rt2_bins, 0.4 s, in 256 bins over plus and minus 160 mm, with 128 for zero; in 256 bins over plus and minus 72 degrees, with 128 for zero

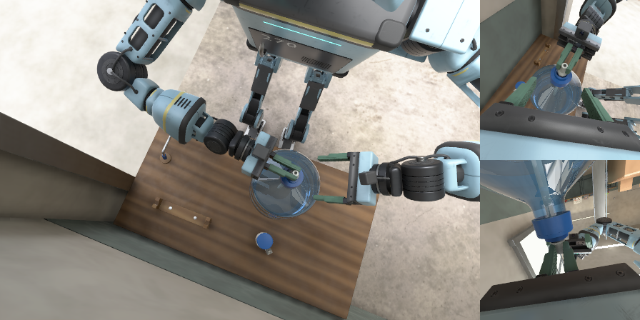R 406 94 371, 12 99 0, -99 12 0, 13. L 399 160 386, 14 -75 -64, -98 -18 -1, 88. Base. Camera 578 15 1053, -22 -8 -97, -34 94 0

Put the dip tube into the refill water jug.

0 128 129 117 128 128 128 255 128 128 128 128 128 128 51 128 128 128
